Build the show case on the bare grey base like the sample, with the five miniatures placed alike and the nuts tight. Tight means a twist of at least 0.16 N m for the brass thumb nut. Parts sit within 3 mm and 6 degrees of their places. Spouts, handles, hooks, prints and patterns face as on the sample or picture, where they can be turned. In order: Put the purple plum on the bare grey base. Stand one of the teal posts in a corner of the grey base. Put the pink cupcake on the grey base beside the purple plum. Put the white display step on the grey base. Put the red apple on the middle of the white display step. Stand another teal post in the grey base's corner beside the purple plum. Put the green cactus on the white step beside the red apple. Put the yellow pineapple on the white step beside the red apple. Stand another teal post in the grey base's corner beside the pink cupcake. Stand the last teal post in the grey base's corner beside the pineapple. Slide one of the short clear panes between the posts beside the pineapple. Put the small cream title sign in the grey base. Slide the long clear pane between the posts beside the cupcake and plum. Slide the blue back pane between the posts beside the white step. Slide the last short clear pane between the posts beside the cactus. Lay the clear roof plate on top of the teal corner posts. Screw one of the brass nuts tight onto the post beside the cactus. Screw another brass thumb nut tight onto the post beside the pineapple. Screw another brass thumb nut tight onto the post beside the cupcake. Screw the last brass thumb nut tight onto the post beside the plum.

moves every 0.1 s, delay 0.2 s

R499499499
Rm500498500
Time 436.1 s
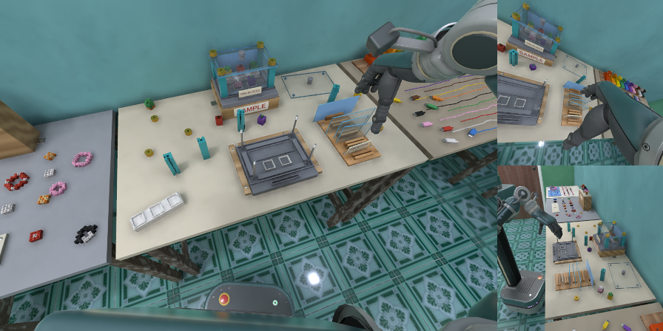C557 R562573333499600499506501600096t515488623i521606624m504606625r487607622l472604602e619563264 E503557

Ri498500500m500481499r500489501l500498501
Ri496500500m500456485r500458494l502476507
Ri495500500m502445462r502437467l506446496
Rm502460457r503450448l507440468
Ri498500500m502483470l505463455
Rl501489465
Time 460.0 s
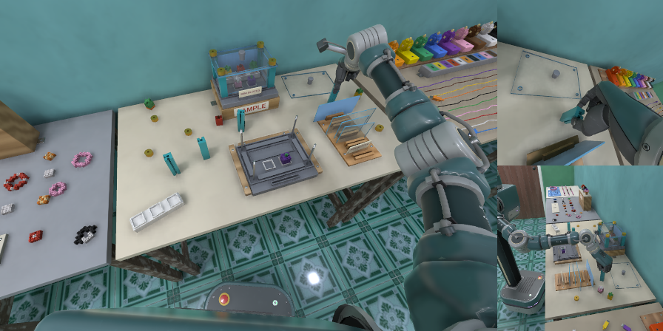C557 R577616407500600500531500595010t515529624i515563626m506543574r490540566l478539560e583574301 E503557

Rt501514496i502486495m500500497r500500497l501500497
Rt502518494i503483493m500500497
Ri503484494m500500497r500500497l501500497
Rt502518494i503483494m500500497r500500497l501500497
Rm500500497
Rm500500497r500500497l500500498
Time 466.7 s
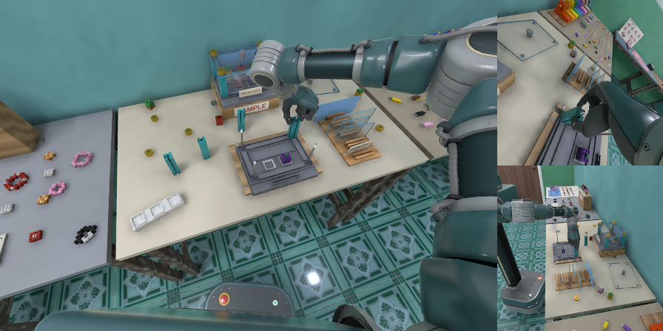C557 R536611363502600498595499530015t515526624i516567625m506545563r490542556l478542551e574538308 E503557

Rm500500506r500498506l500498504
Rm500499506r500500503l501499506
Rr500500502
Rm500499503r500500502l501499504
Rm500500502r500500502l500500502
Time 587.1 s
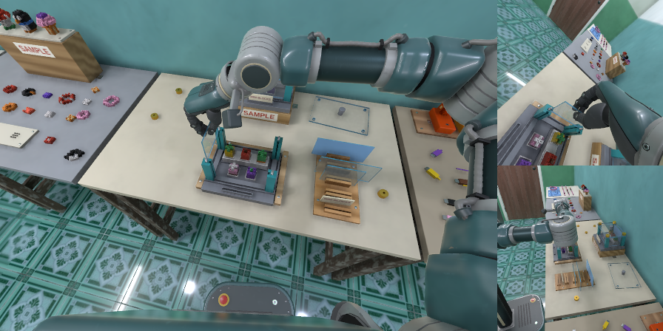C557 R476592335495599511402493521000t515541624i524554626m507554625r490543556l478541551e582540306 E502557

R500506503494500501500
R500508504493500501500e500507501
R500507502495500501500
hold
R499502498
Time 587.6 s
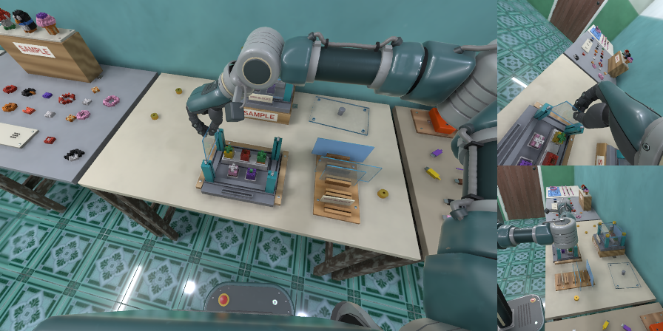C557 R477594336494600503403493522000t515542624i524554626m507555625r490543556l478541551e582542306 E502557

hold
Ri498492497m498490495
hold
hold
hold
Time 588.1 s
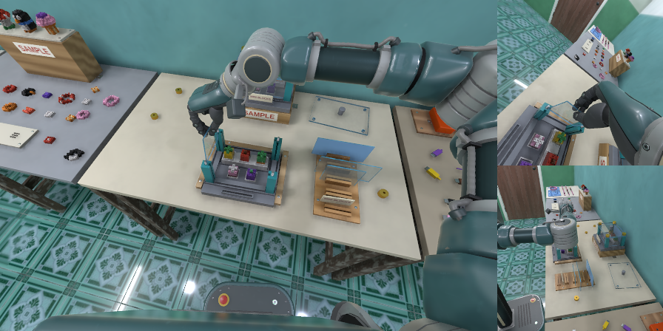C557 R477594336493600502403493522000t515542624i524554626m506555626r490543556l478541551e582542306 E502557

R499496498
R499490498
R499487498
R499487499
R499492499
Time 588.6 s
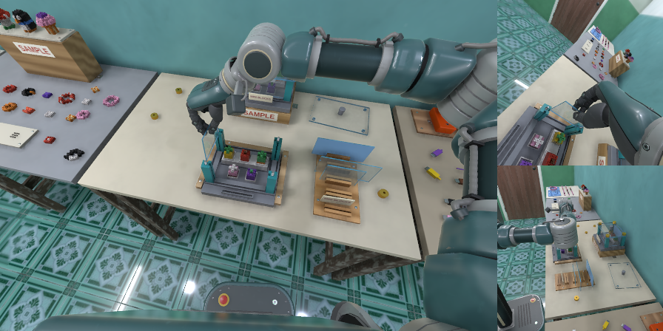C557 R477592336493600502403493522000t516541625i524554626m505554625r490543556l478541551e582542306 E502557

hold
hold
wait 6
R498500496503499499500
R497500493507498498500
R497500492508498498500
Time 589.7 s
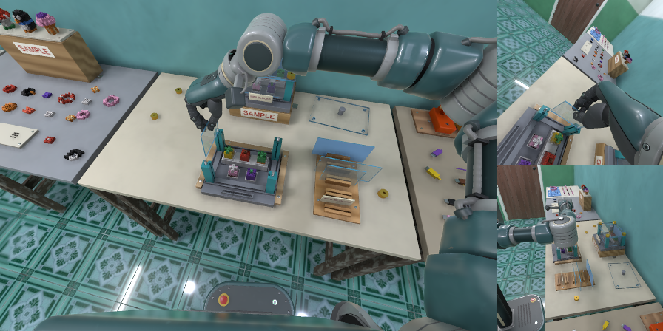C557 R477589336493600502403493522000t516541625i524554626m505554625r490543556l478541551e582540306 E502557

R498501493507498499500
R499501495506498499500
R499501496504499499500t502517493
R499501497503500499500
R499501497
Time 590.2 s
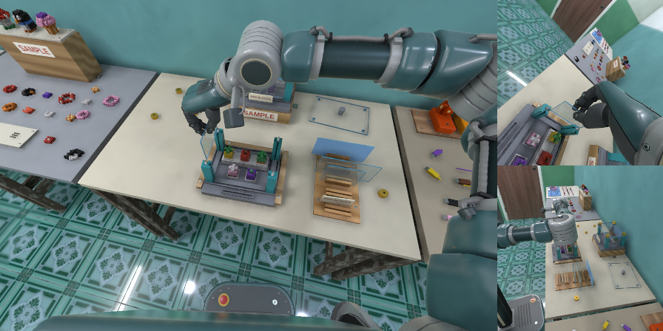C557 R476590333496599514402493517000t516541625i524554626m505554625r490543556l478541551e582538305 E502557

R499502498
R500504499
R499503499e500499500
R497501499
R497501499
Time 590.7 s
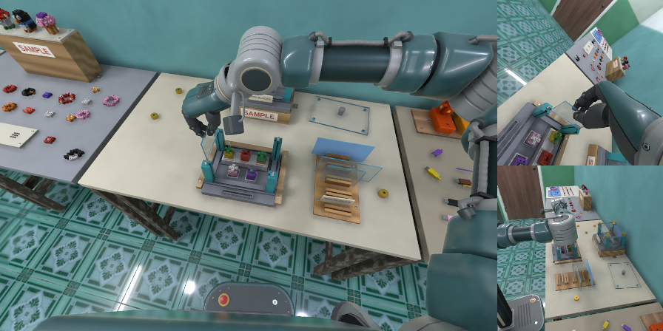C557 R476591333496599516402494517000t515541624i524554626m505554625r490543556l478541551e582538305 E502557

R499503499
R500503496501500500500
R499503494
R499502497499499500500
R500502501497499501500
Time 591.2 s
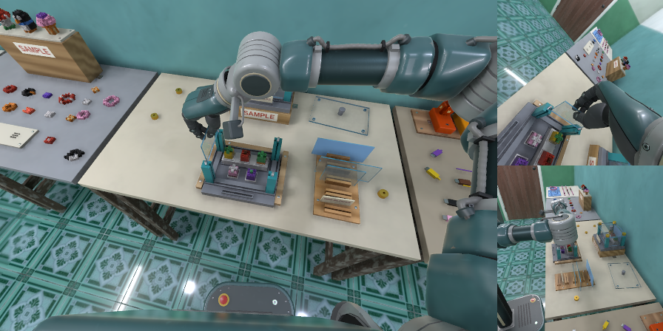C557 R476592332496599517402493517000t515541624i524554626m505554625r490543556l478541551e582538305 E502557

R499501502497500501500
R498501501498500500500
R498503503496500500500
R500505505493500501500
R501504504
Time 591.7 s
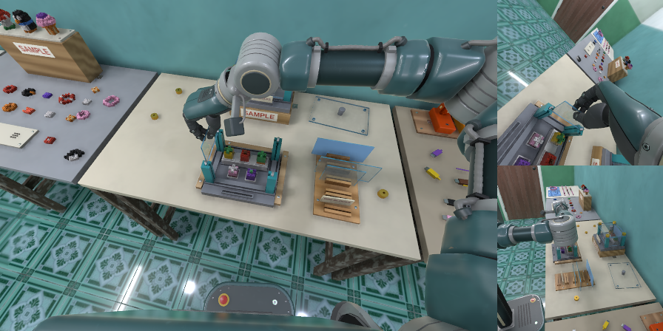C557 R476594333495599512402493517000t515541624i524554626m505554625r490543556l478541551e582539306 E502557

Rt501517493i497491496
hold
hold
hold
hold
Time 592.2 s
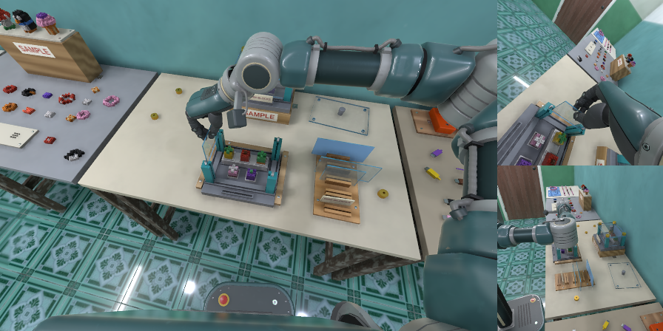C557 R476595334494600507402493517000t515541624i523554625m505554625r490543556l478541551e582542306 E502557

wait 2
R499507499
R499515499
R499522499e500508501
R499523499
R499522499
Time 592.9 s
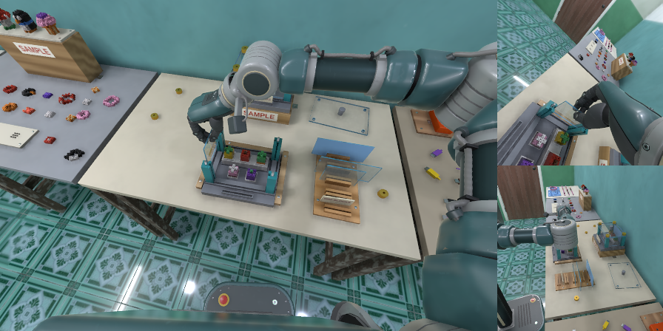C557 R476599334494600507402493517000t515541624i523554625m505554625r490543556l478541551e582543306 E502557

R499520499
R499517499
R499513499
R499507499
R499502499
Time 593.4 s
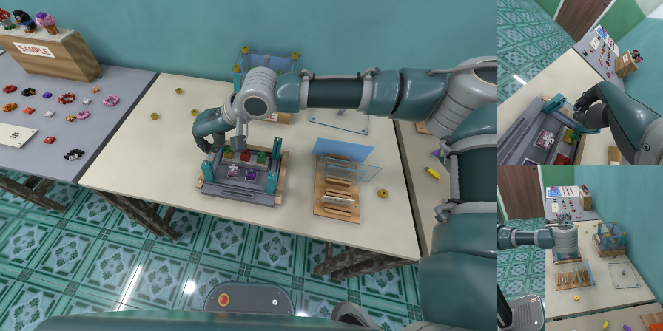C557 R477610334494600507402493517000t515541624i523554625m505554625r490543556l478541551e581549307 E502557

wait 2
Rt500509497i499496499m500496498
Rt499500500i500499500m500499500
R499500499t500499500i500501500m500501500
Rt500499500i500501500m500502500
Rt500499500i500502500m500502500
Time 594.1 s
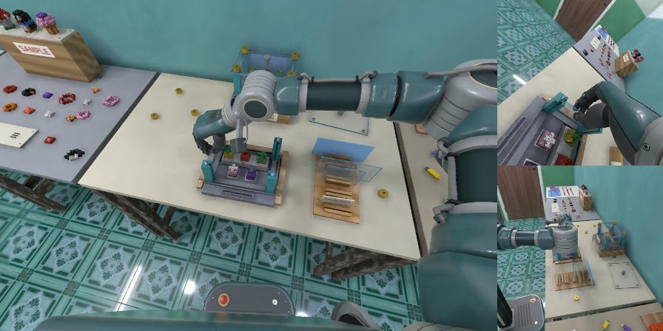C557 R476611334494600507402493517000t514540625i523555626m505555625r490543556l478541551e581550307 E502557

Rt500498500i500503500m500503500
Rt500493500i500505500m500505500r500498504l500500502
Rt500494500i500504500m500504500l500499503
Rm501502500r500498507l501498506
Rr500500504
Rr500500504l500500503
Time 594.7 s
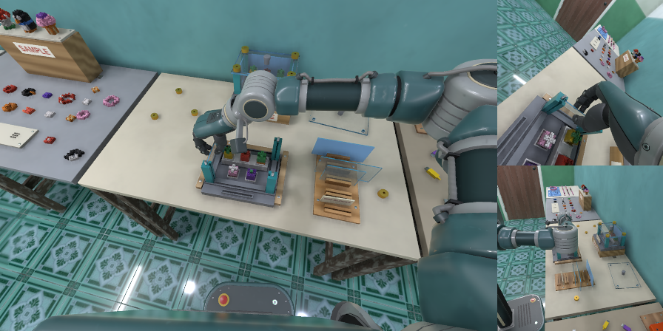C557 R476611334494600507402493517011t514534625i523560626m505560625r490542559l478541553e581550307 E502557

Rl500500502
Rr500500502l500500502
hold
Rr500499501
Rr500499501
hold
R499495499
R499486499
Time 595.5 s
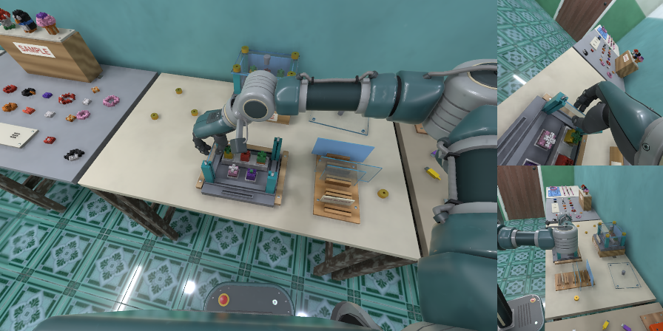C557 R476611334494600507402493517013t515533625i523561626m506561625r490540566l479540559e581550307 E502557

R507479496500497500500
R520477492500491500500
R532481488500486499500
R538488486500484499500e530503480
R539494485500483499500e529507479
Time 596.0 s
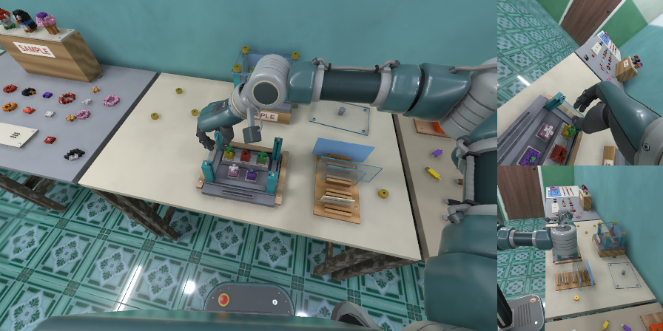C557 R483602332494600507401493508013t515533625i523561626m506561625r490540566l479540559e586547305 E502557

R537496486501482499500
R534497487500481498500
R532498488500482498500
R530498488500482498500
R530497488500482498500e512501488
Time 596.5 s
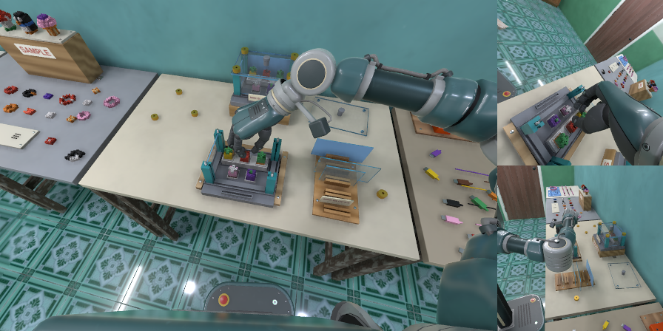C557 R502600325493600505403495476013t515533625i523561626m506561625r490540566l479540559e599551294 E502557

R530497489500482498500e511498489
R529497489500482498500
R529497489500482498500
R529497490500482498500
R529497490500483498500
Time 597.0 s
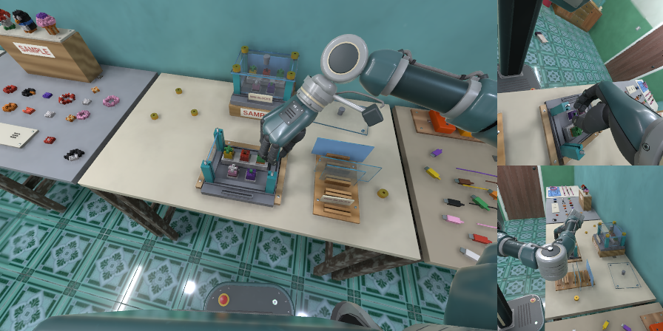C557 R519598319494600504417497445013t515533625i523561626m506561625r490540566l479540559e606551287 E502557

R528497489499483498500
R529497488499482497500e507497492
R530496488500482497500e506495491
R531497488500482498500e508498489
R532499488499482498500e508499488
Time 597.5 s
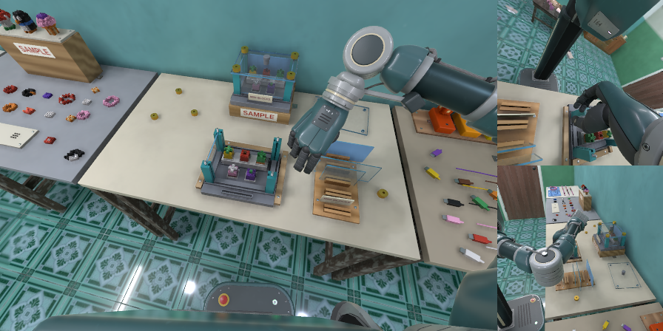C557 R536596314496600502439499421013t515533625i523561626m506561625r490540566l479540559e610551282 E502557

R533505488499483497500
R533513488500483497500
R528525489500483498500
R519536492500484498500
R510538496499488498500
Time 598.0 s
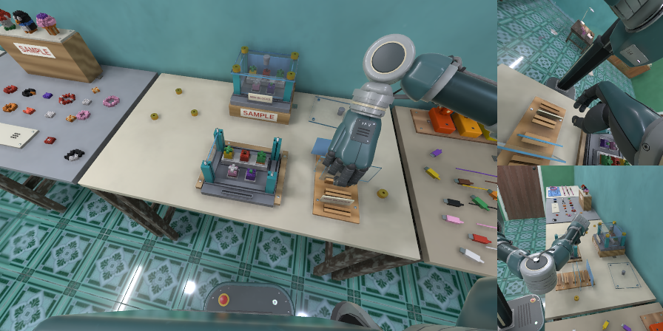C557 R554600308498600501468500405013t515533625i523561626m506561625r490540566l479540559e614551276 E502557

R503530498
R499518499500498499500
hold
R499500499
hold
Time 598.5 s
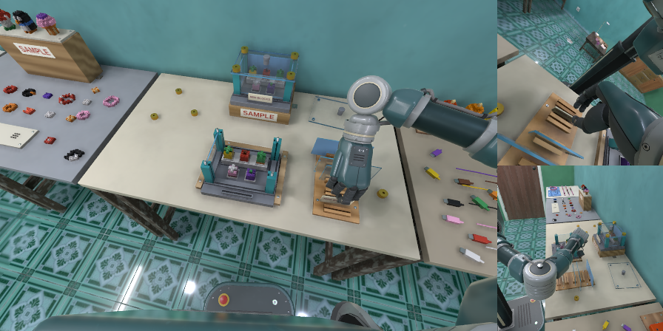C557 R558615306500600500483500402013t515533625i523561626m506561625r490540566l479540559e615557275 E502557

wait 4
R500504498
R501509497e502500497
R501511497e501501498
R500510499e501501499
R500511499
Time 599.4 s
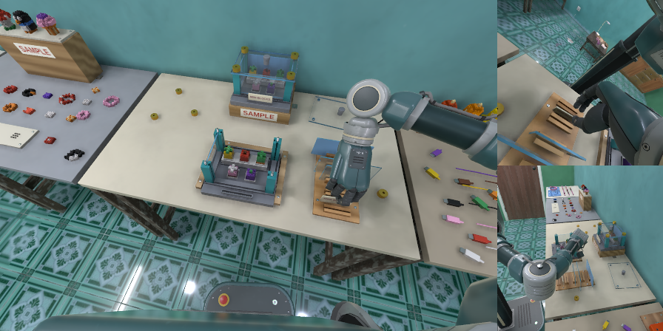C557 R558617306500600500482500402013t515533625i523561626m506561625r490540566l479540559e615558275 E502557

R499510500
R499510499
R499509499
R499506499
R499504499
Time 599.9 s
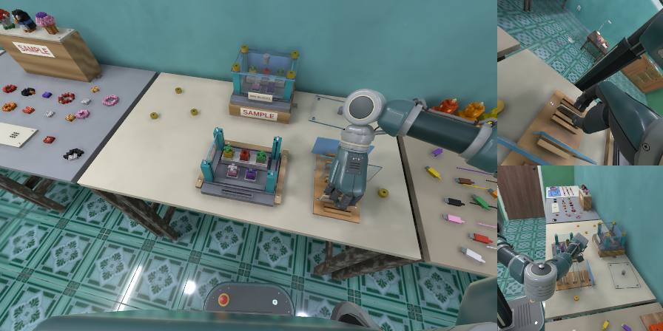C557 R559622306500600500482500402013t515533625i523561626m506561625r490540566l479540559e615558275 E502557

hold
hold
hold
Rt500506500i501494500m500495500
hold
Rt500506500i500493500m500495500
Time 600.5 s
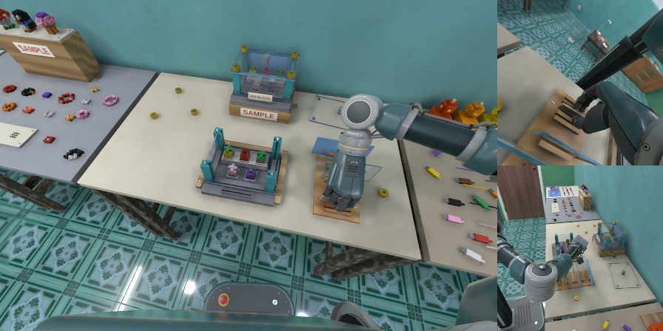C557 R559624305500600500482500402013t515533625i523561626m506561625r490540566l479540559e614559275 E502557

Rt500506500i500493500m500495500
Rt500505500m500495500
Rt501506498i499496498m500498499
Rt502512495i498495497m499497497r500500498l500500498
Rt502517493i497493497m499495496r500500497
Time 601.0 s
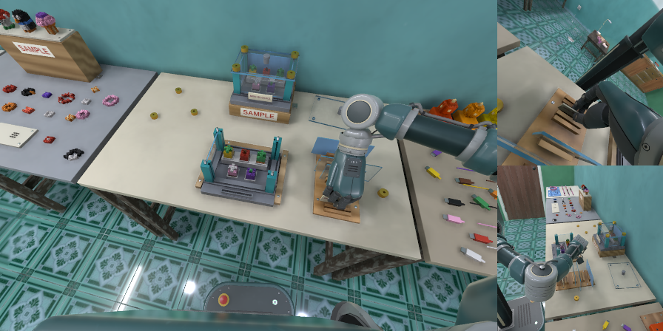C557 R559624305500600500482500402000t515539626i525553627m507554626r490540566l479540559e614559275 E502557

Rt502515494i498493497m499494496l501500497
R499494499i498491497m500492497r500500497
R499486499r500500497l501501498
R495475498i498492497r500500497l500500498
R488466496
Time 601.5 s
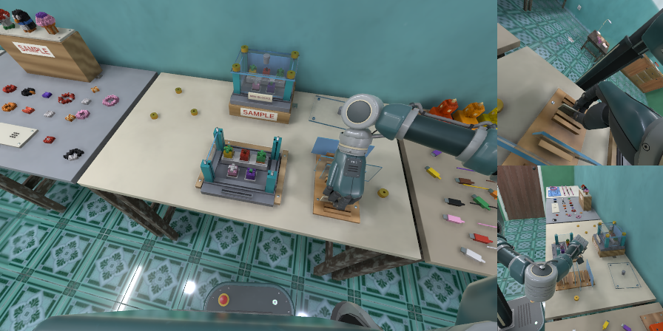C557 R559623305500600500482500402000t514541624i524553626m506554625r490540562l479540556e614559275 E502557

R475470494500500501500r500500497l500500498
R461485491
R452496490499501501500e484501524
R449500489498501502500r499501498l500501498e478503528
R448500490498500502500e476503529
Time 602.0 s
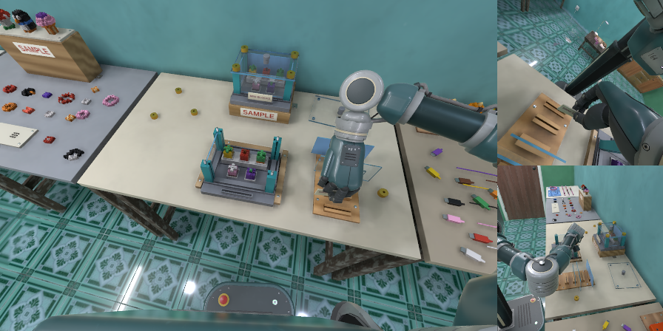C557 R549610303499600500482500402000t514540624i524552626m507554625r491540558l479540553e612556279 E502557

R448500491499500503500
R449500494499501503500r500502499l500501499
R449500498
R449500506498501502500e464506528
R451499514e460503527
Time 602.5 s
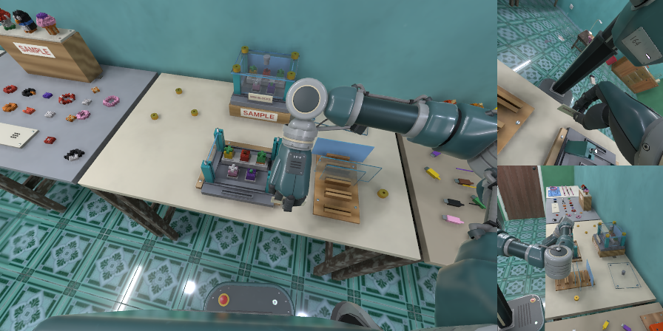C557 R521611299496600497481496402000t514540624i524552626m507554625r490541556l478541551e598559295 E502557

R455501521499500502500e461503523
R460505526500500502500e462505519
R471511522500501502500e472508512
R485516511e485509505
R496515503500500501500
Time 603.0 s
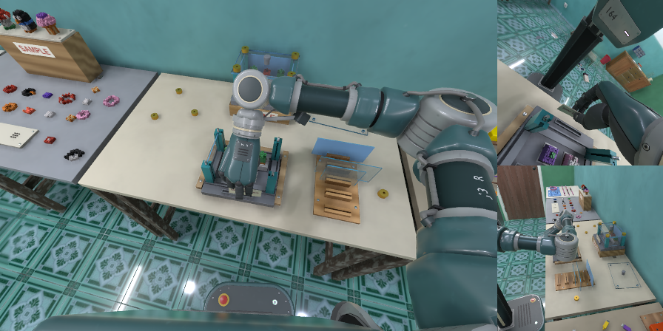C557 R497612307494600494481493402000t514540624i524552626m507554625r490542556l478542551e577561309 E502557

R499508500
hold
hold
hold
hold
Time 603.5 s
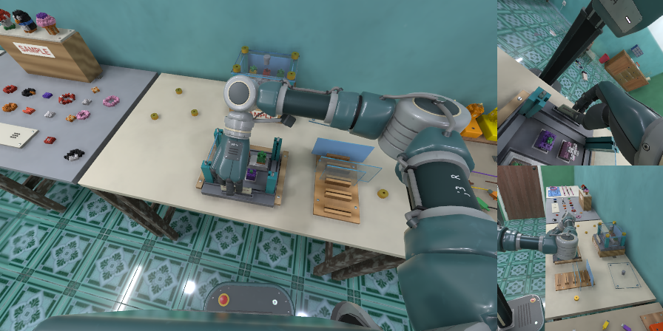C557 R493618310492599494480492402000t514540624i524552626m507554625r490542556l478542551e573565310 E502557

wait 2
R500500499500502500500
R501501500500503500500
R500502500500503500500
R499502499
R499503498
R500505498
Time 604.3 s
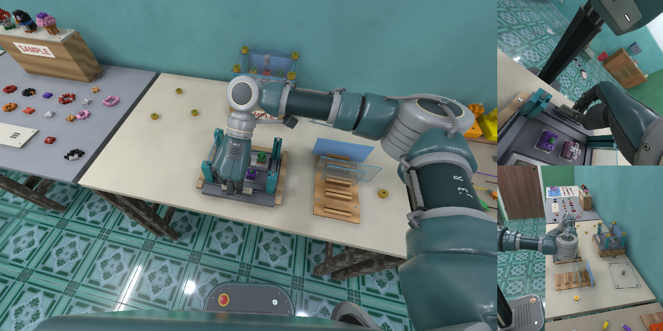C557 R493618311492599494477492403000t514540624i524552626m507554625r490542556l478542551e574565309 E502557

R501505498
R502503498
R501503499499501498500
R499504500499501496500t503515495i499494498m499493496r500501500
R497506500499500494500
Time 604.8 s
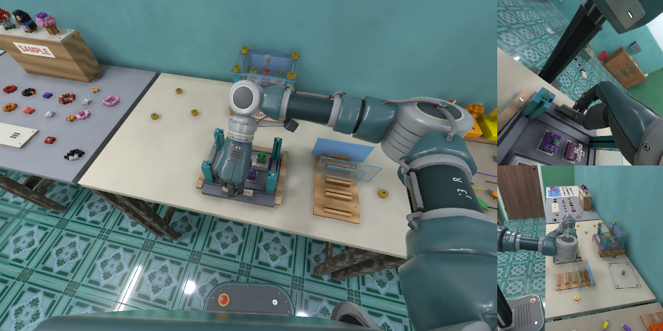C557 R494620310492599494477492403000t514540624i524552626m507554625r490542556l478542551e575566309 E502557

R498506500499500494500
R499504499
hold
hold
hold
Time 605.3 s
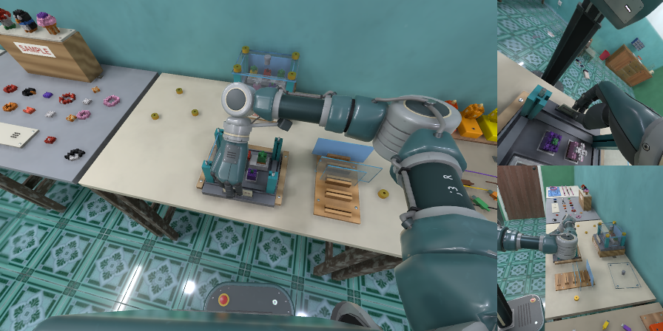C557 R493622310499600493475493403000t515540624i525553626m507554625r490543556l478542551e571566310 E502557

Rt502511496i498495498m499494497
Rt501504499i499498499m500498499
Rt500499500i500501500m500501500
R499499499t500499500i500501500m500501500
Rt500498500i500502500m500502500
Rt500498500i500503500m500502500
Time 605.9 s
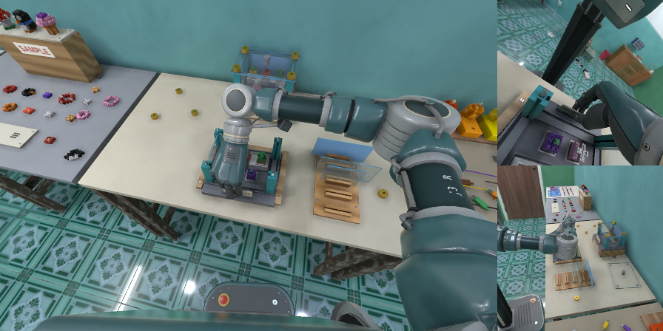C557 R493622310499600493475493403000t515539625i524554626m507554625r490543556l478542551e571566310 E502557

Rt500495500i500507500m500505500r500499501l500499501
Rr500499502
Rr500498506l501498505
Rr500499504l501499504
Rm499501500r500499507l501499506
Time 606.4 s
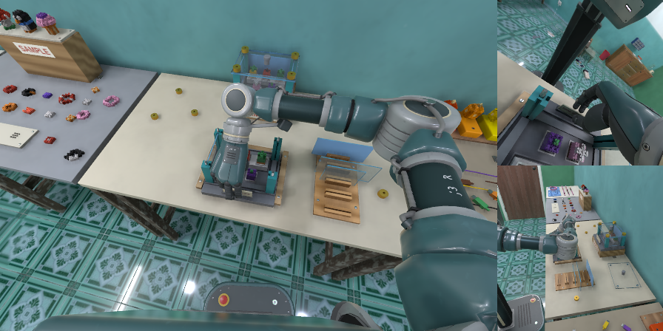C557 R493622310499600493475493403011t514534625i524560626m507559625r490542557l478541551e571566310 E502557

hold
Rr500499503l500499503
Ri499499500r500500502
Rl500500501
hold
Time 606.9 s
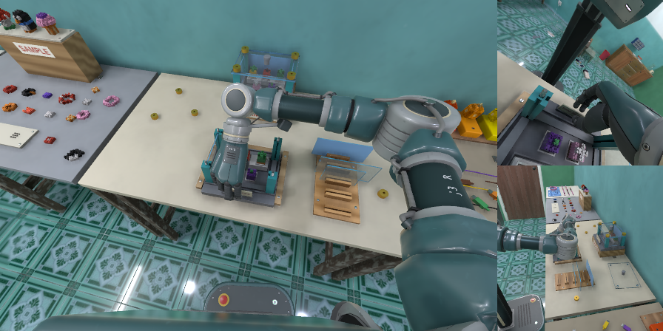C557 R493622310499600493475493403013t515533625i524561626m506561625r490540566l479539559e571566310 E502557

hold
R499490499
R500480499500503500500e503489501
R501474499500509500500e512484498
R503471500500515500500
R505472501499518500500
R507476500499519500500
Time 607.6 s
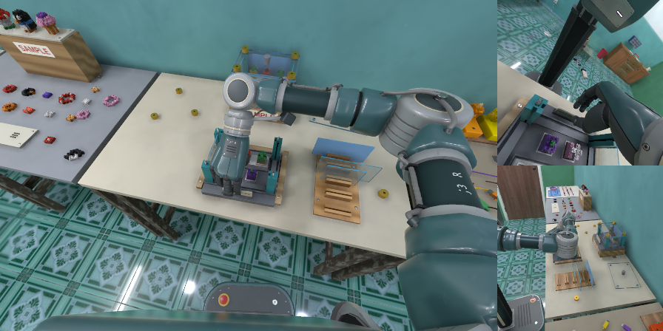C557 R494615310499600493470492405013t515533625i523560626m506561625r490541566l479539559e573562310 E502557

R509480501499519500500
R511482501499519500500
R513486502500519500500
R515489502500518500500e526490483
R516491502499518500500
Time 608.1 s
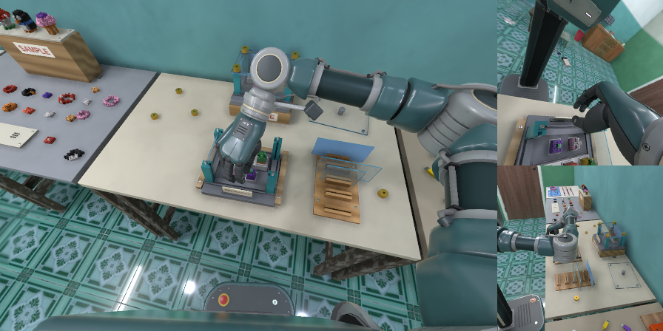C557 R498602311496600492439491421013t515533625i523560626m506561625r490541566l479539559e586557304 E502557

R516493502499519499500
R515495503500519499500
R515496503500518500500
R516498502500518500500
R516499502499519499500
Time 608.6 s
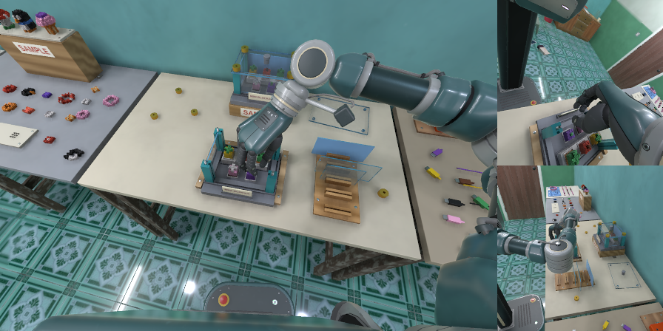C557 R507598313494600493415491448013t515533625i523560626m506561625r490541566l479539559e600553294 E502557

R515500502499519499500
R514500502500518500500e518494477
R514500502500518500500e517493476
R515500502500518499500e516497477
R515500502499519499500e514499477
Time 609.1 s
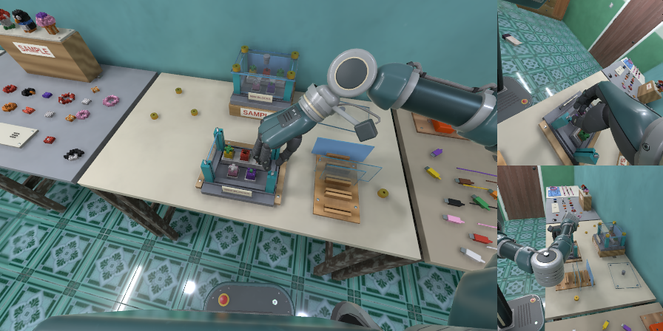C557 R515597315492600495402491480013t515533625i523560626m506561625r490541566l479539559e610552282 E502557

R514500502499519499500
R514500502500518499500
R514500502500518499500
R514499503500519500500
R514499502500519500500
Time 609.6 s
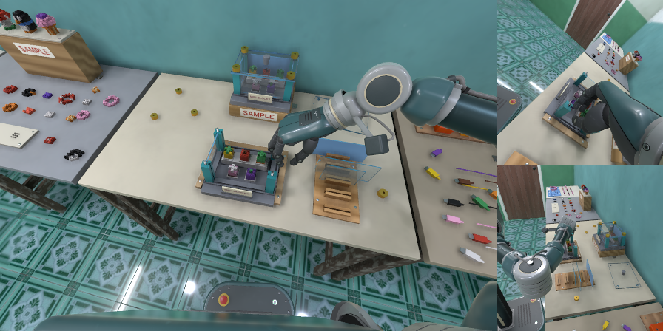C557 R524598317492600496401493515013t515533625i523560626m506561625r490541566l479539559e618550270 E502557

R514500502500518499500
R514500502499518499500
R514500502499519499500
R514500502500519499500
R514500502500518499500
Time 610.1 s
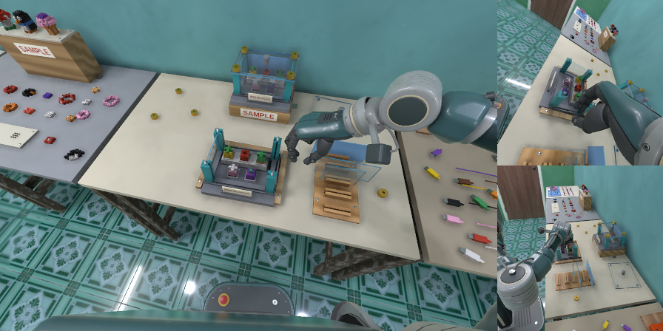C557 R532598319492600498412494548013t515533625i523560626m506561625r490541566l479539559e622550259 E502557

R514500503499518499500
R514499503499519499500
R515499503500519498500
R515500502500519498500
R516500502499519499500
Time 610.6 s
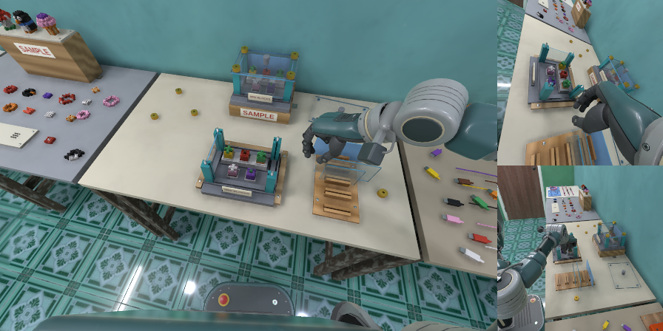C557 R540598321493600499434496575013t515533625i523560626m506561625r490541566l479539559e624550252 E502557

R516500502499518499500
R516499503500518499500
R516499503500519499500
R517500503499519498500
R518500503499518498500
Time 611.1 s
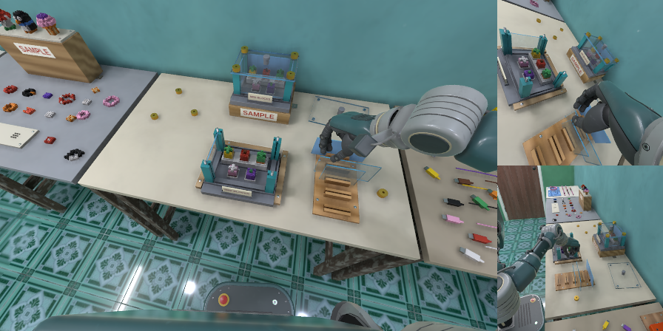C557 R550598323495600501464498593013t515533625i523560626m506561625r490541566l479539559e625550247 E502557

R519500504500518499500
R521500504500519499500
R522501504499519498500
R521507504499518498500
R519513504500517498500e500499501
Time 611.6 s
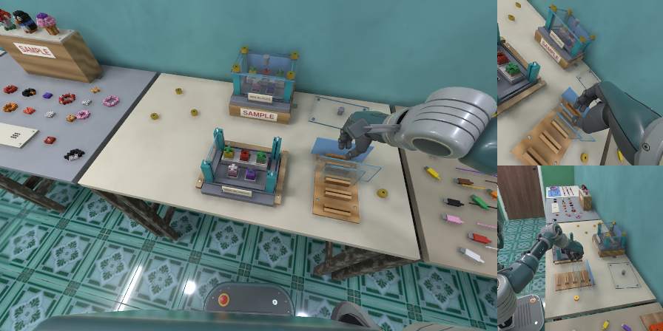C557 R561598325497600501499499600013t515533625i523560626m506561625r490541566l479539559e625551245 E502557

R511518502500512499500
R503519500500506499500
R499513499
hold
R498499499500500500500
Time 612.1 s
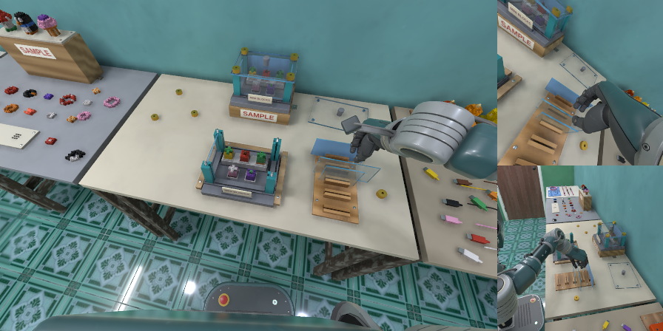C557 R569607327500600500524500597013t515533625i523560626m506561625r490541566l479539559e625552247 E502557

hold
R499499499
hold
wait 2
R498502501
R497505502
